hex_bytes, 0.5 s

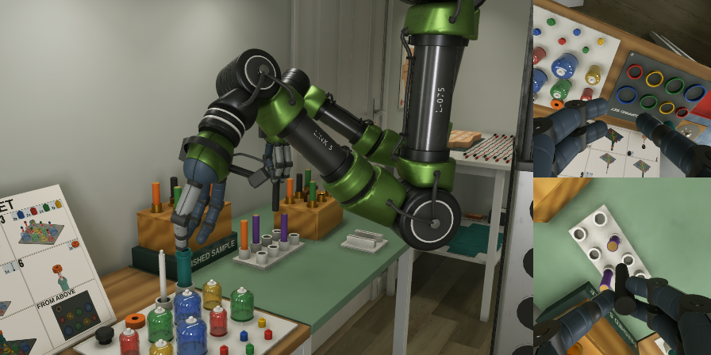R 24 337 1332, 0 100 -1, 47 -1 -88, 7, tips 0 -13 145, 12 12 147, -12 10 146. L -108 270 725, -28 96 3, -29 -5 -95, 25, tips 0 21 145, 12 -21 146, -12 -20 146. Base. Camera 554, 0 25 97, 100 0 0

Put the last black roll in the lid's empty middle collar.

D584B660F7E480A935FFF800800800800800800800800800800800800800800800CE4800800800800800800800800800800800800
